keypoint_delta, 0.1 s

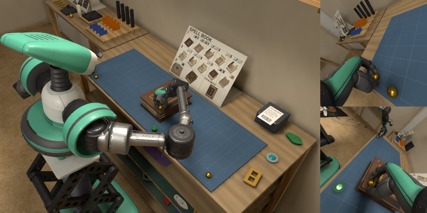R 4 989 1020, 0 100 0, -65 0 76, 18, tips 15 30 124, 24 63 126, 6 62 125, -10 43 56, -22 42 51. L -415 1059 1412, 0 100 1, -1 1 -100, 20, tips 15 -29 124, 24 -64 125, 6 -64 125, -10 -40 59, -21 -39 53. Base. Camera 1081, 0 70 72, 100 0 0

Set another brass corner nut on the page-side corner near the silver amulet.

R500500500490500512510500489t502507498i499494498m500499500r500500500l500500500 L500493500500501515500501485t501493499i499504499m500503499r500499498l500499499 B500500500
